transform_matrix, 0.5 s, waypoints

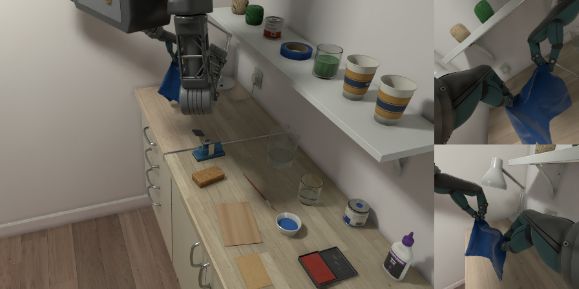R 356 76 265, -22 55 -80, 90 44 6, 0, tips 14 39 125, 20 50 126, 3 48 126, -12 47 122. L 369 203 282, 16 -7 -98, -92 36 -18, 0, tips 15 -38 126, 21 -51 126, 4 -49 127, -12 -47 122. Base. Camera -646 -1049 958, 59 57 -57, 72 -69 6
right matrix: -0.390 0.895 -0.216 0.356 0.707 0.441 0.553 0.076 0.590 0.063 -0.805 0.265; gripper: 0.000; thumb: 0.014 0.039 0.125; index: 0.020 0.050 0.126; middle: 0.003 0.048 0.126; ring: -0.012 0.047 0.122
left matrix: -0.366 -0.917 0.159 0.369 -0.931 0.359 -0.073 0.203 0.010 -0.175 -0.985 0.282; gripper: 0.000; thumb: 0.015 -0.038 0.126; index: 0.021 -0.051 0.126; middle: 0.004 -0.049 0.127; ring: -0.012 -0.047 0.122
base: 0.000 0.000 0.000

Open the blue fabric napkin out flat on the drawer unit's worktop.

right matrix: -0.520 0.842 -0.144 0.357 0.801 0.540 0.259 0.080 0.296 0.019 -0.955 0.297; thumb: 0.016 0.054 0.120; index: 0.021 0.042 0.123; middle: 0.004 0.044 0.124
left matrix: -0.437 -0.886 0.154 0.362 -0.899 0.429 -0.086 0.201 0.010 -0.176 -0.984 0.265; thumb: 0.016 -0.057 0.120; index: 0.020 -0.043 0.123; middle: 0.005 -0.044 0.124
